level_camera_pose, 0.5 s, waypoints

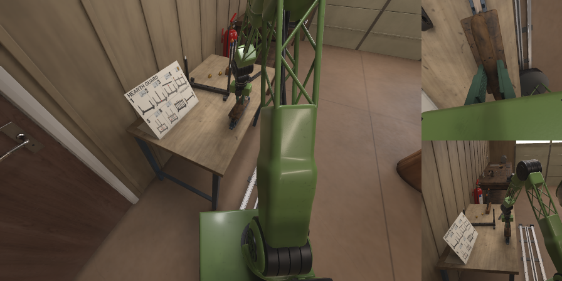R 180 629 790, 11 99 8, 89 -6 -46, 21. Base. Camera 1488, 0 78 62, 100 0 0
R545657448511599508589494454021 B500500500

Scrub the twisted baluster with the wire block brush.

R552658460511599507589493454000
